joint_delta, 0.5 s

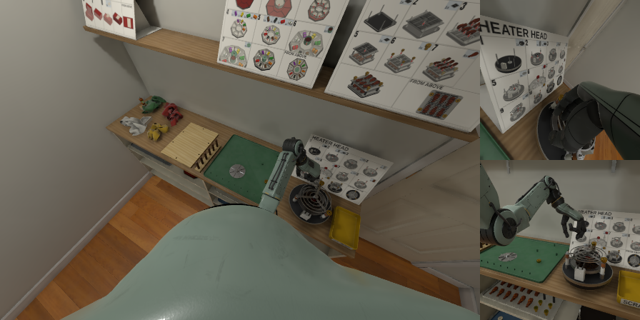R joints 33 20 91 -36 -100 68, 483 -393 1041, 1 0 -100, -36 -93 -1, 32, tips 20 30 149, 31 82 150, 9 82 150, -13 48 79. Torso joints 839. Base. Camera 101 -7 1807, 56 -5 -83, -10 -100 0

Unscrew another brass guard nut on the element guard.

R568661224493401818501t500500500i500501500m500500500r500501500 B500500500
